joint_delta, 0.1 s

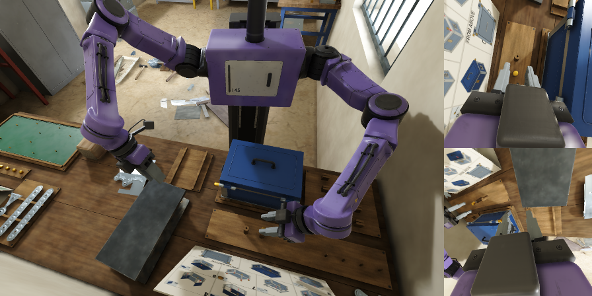R joints 156 39 11 100 -4 -66 43, 516 -279 230, 9 36 -93, -32 -87 -37, 35. L joints 93 29 73 67 -21 -75 -55, 594 59 118, -12 -62 -77, -99 16 2, 34. Torso joints 718. Base. Camera 815 -25 765, -62 -10 -78, -10 99 -4

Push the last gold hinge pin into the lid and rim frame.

R478382522452436392452500 L493503507500500504481500 B500500500
